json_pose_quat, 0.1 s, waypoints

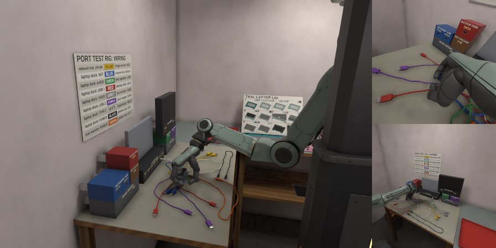R 117 518 36, -32 -20 -93, -50 87 -2, 6, tips 22 38 129, 24 74 131, 8 52 89, -13 48 80. Base. Camera -743 310 545, 94 23 -27, 24 -97 1
{"arm": {"position": [0.117, 0.518, 0.036], "rotation": [0.184, 0.250, -0.949, 0.058], "gripper": 0.006, "thumb": [0.022, 0.038, 0.129], "index": [0.024, 0.074, 0.131], "middle": [0.008, 0.052, 0.089], "ring": [-0.013, 0.048, 0.080]}, "base": [0.000, 0.000, 0.000]}

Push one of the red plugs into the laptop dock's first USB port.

{"arm": {"position": [0.096, 0.535, 0.042], "rotation": [0.192, 0.215, -0.956, 0.055], "thumb": [0.022, 0.038, 0.128], "middle": [0.008, 0.051, 0.089]}}
